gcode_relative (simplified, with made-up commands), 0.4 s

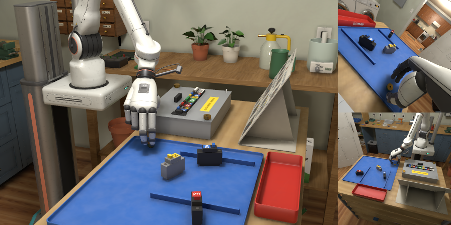R 473 -302 46, 0 0 -100, 24 -97 0, 47, tips 21 32 177, 33 102 178, 9 98 178, -14 57 94, -30 55 84. Base. Camera 953 -1416 599, -32 88 -36, 94 34 -2

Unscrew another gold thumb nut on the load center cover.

G91 G1 X-1.3 Y10.8 Z71.2 A0.4 B0.1 C-2.8 S31.6
M100 (thumb) 0.1 5.4 -1.6
M100 (index) 0.3 -3.8 -0.6
M100 (middle) 0.0 -2.5 -1.0
M100 (ring) 0.0 0.0 -2.6
M100 (little) -0.3 0.4 -2.3
